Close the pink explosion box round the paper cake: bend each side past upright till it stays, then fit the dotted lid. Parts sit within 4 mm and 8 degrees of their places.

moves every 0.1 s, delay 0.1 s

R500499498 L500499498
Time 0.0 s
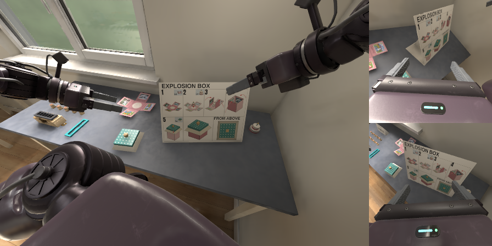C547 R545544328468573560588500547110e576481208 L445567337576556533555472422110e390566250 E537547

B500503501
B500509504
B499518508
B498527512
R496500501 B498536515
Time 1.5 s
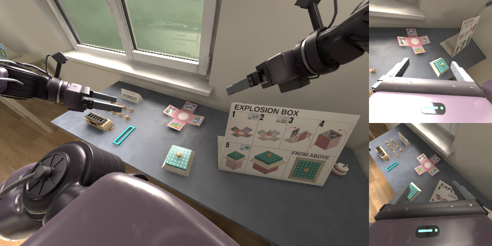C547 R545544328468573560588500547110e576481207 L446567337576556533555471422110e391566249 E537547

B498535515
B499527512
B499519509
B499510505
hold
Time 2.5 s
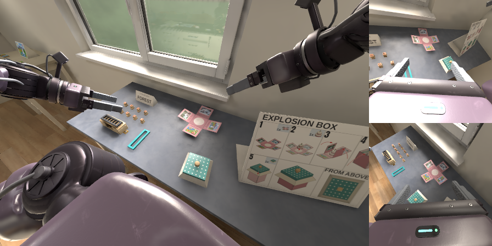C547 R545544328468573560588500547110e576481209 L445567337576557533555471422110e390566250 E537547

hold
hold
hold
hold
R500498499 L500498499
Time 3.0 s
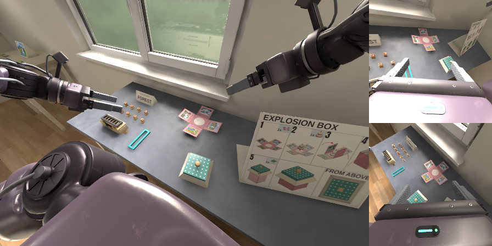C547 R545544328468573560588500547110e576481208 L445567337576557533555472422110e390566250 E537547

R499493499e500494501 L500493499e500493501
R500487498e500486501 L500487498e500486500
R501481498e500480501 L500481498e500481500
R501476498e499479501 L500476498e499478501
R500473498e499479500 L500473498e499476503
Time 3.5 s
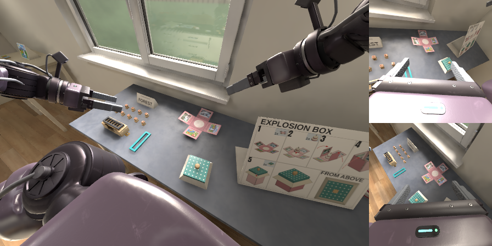C547 R545543328468573560588500547110e576481208 L445566337576556533555471422110e390566250 E537547

R500474498e500479500 L500474498e499477502
R500477498e500479501 L501477499e500478501
R500479498e500479501 L501479499e500479500
R500480499e499479502 L501479498e500479500
R500480499e499480502 L500479498e500480500
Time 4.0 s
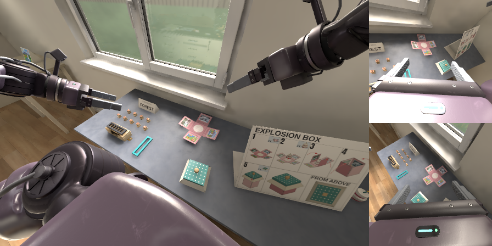C547 R545542328468573560588500547110e576481208 L445565337576557533555471422110e390565250 E537547

R501480498e500480501 L500480498e500480500
R501479498e500480501 L500479498e500480501
R500479498e500480501 L500479498e500480501
R500479498e500480501 L500479499e500479500
R500479498e500480501 L500480499e500479500
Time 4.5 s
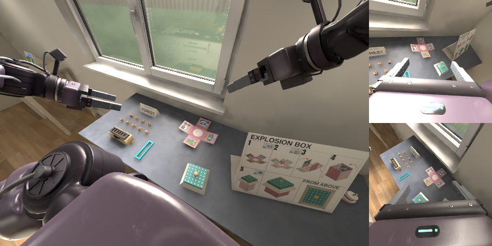C547 R545542328468573560588500547110e576481208 L445565337576556533555472422110e390565250 E537547

R500482498e500480502 L501482498e500481499
R500488498e500482503 L501487498e501485498
R501495498e499490502 L500494498
hold
hold
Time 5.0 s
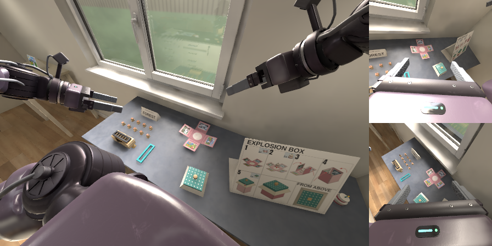C547 R545544328468573560588500547110e576481208 L445567337576556533555471422110e390566250 E537547

hold
hold
E493501
E471502
E438505
E408507
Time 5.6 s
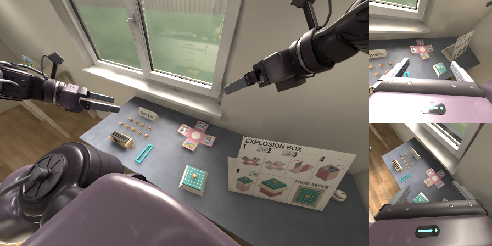C548 R538544331464573558585500553110e577481213 L439567333573556538560471425110e389566242 E533547

E390508
E392508
E413507
E447504
hold
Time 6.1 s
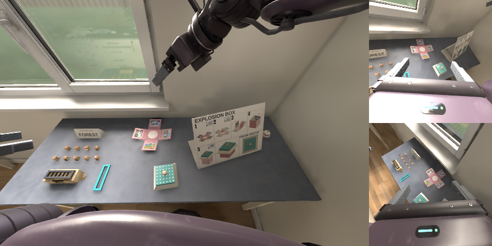C550 R484543336440573532546500589110e576480254 L396566288544557570590471466110e400565184 E503550

hold
hold
hold
hold
hold
L503508512499500500490e497494501
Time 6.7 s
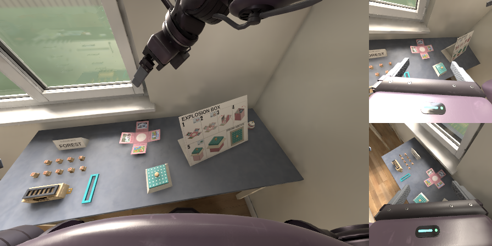C550 R478543335438573528542500591110e575480258 L393566282541556572591471471110e402565179 E500550

L505518526499500500477e492492504
L506525536498500500500e485500513
L507528541498499500464
L507529542498499501500
L506529541498500501464
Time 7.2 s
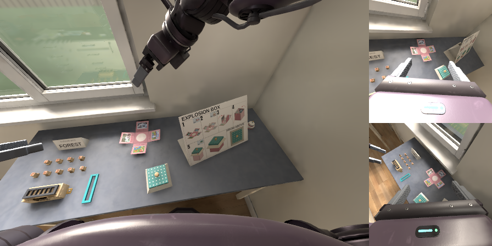C550 R478543335438573528542500591110e575480258 L396580301540559570591470472082e394564186 E500550

L506530541498500500500
L507530541498499500478e476496531
L506530541498499501500e477496534
L505531541497499501487e477493538
L504533539496499501500e479491540
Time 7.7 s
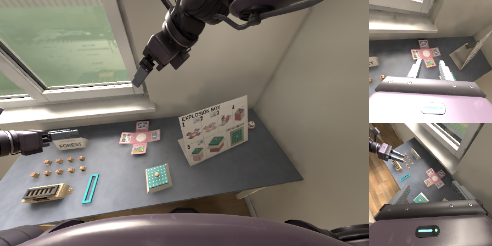C550 R478543335438573528542500591110e575480257 L399597324540563566591469474033e381560204 E500550

L503534538494499501500e481489544
L502534535489498501500
L501535532484497502500
L501535529482497502500
L500535527482498502500
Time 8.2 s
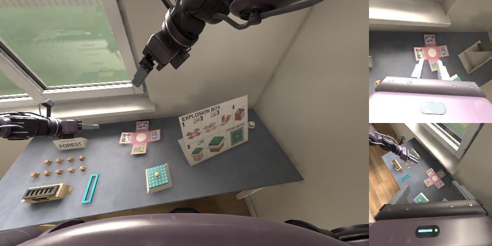C550 R478543335438573528542500591110e576480257 L399617343537578551593466485033e372553233 E500550

L499534525482498502500
L498534523482497502500
L498534522482497502500
L498534521482498502500e527496570
L499533519482498502500
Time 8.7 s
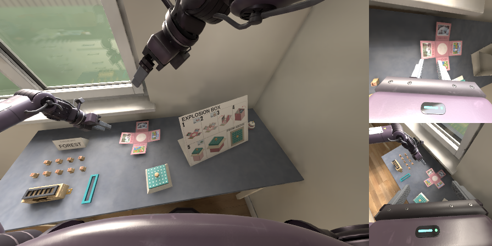C550 R478543334438573528542500591110e576480256 L398637357533592522594466501033e380549269 E500550

L500533516484498502500
L504537510489498502500
L506539505494499501500
L505535501497499501500
L505527499498500501500
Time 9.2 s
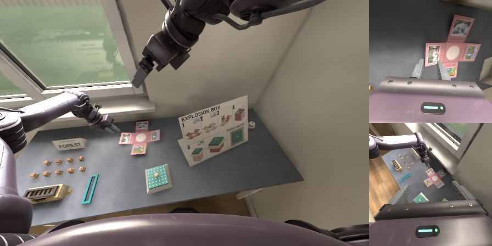C550 R478543334438573528542500591110e575480256 L399658362531595504594468510033e397558291 E500550

L504515498
hold
hold
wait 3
L501498498
L502497497
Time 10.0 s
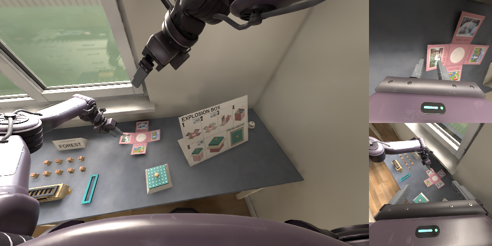C550 R478543334438573528542500591110e575480256 L400662362531595503595469509033e399561293 E500550

L502497497
hold
hold
L504508497500499500500
L507517497
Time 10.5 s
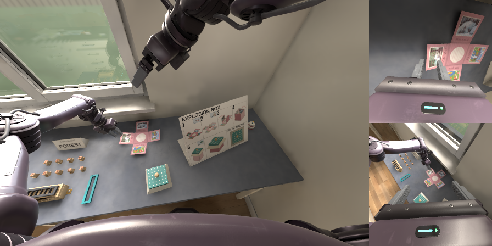C550 R478543334438573528542500591110e575480256 L400663362531595504595469510033e399561293 E500550

L508518498
L508514499
L507509499
L506503499
L504500498
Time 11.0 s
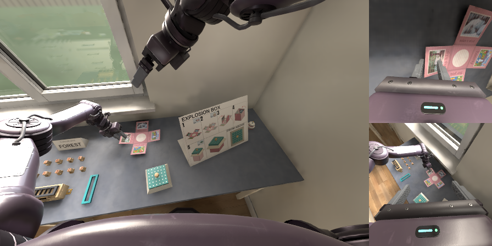C550 R478543334438573528542500591110e575480256 L404670362531595504594469510033e401565294 E500550

hold
hold
L501499498500500500495
hold
hold
hold
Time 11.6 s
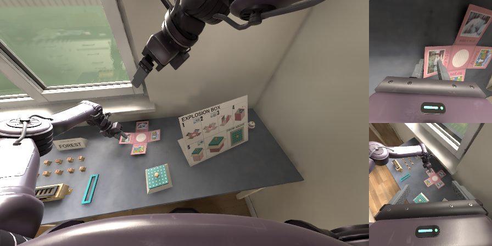C550 R478543334438573528542500591110e575480256 L404670362531595503594469510030e401566294 E500550

L501498498500500500495
hold
L501498498500500500495
hold
L502499498500500501495
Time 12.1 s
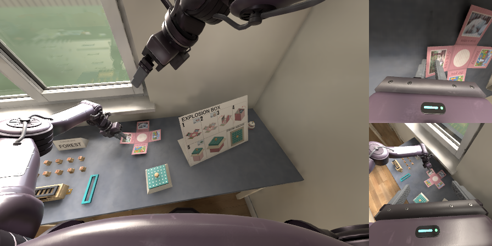C550 R478543334438573528542500591110e575480256 L404670362531595503594469510021e402565294 E500550

hold
L501500498500500500495
L501500498
hold
hold
L501500498500500501504
